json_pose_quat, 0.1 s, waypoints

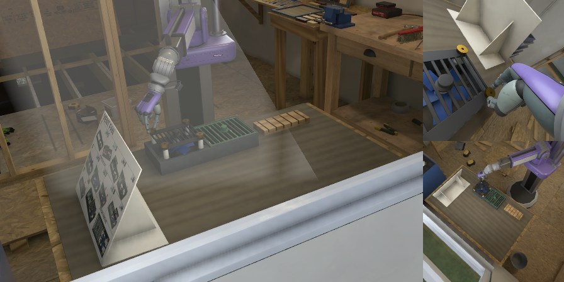R 652 -298 122, 0 0 -100, 57 -82 0, 1, tips 12 33 120, 16 66 122, 7 32 70, -8 28 65, -17 31 57. Base. Camera 2174 -436 870, -85 20 -48, 27 96 -7
{"arm": {"position": [0.652, -0.298, 0.122], "rotation": [0.001, 0.954, 0.301, 0.001], "gripper": 0.001, "thumb": [0.012, 0.033, 0.120], "index": [0.016, 0.066, 0.122], "middle": [0.007, 0.032, 0.070], "ring": [-0.008, 0.028, 0.065], "little": [-0.017, 0.031, 0.057]}, "base": [0.000, 0.000, 0.000]}

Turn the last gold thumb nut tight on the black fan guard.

{"arm": {"position": [0.653, -0.298, 0.120], "rotation": [-0.003, 0.971, 0.238, -0.002], "gripper": 0.000, "thumb": [0.021, 0.066, 0.101], "index": [0.023, 0.027, 0.104], "ring": [-0.008, 0.028, 0.064], "little": [-0.016, 0.031, 0.058]}, "base": [0.000, 0.000, -0.001]}
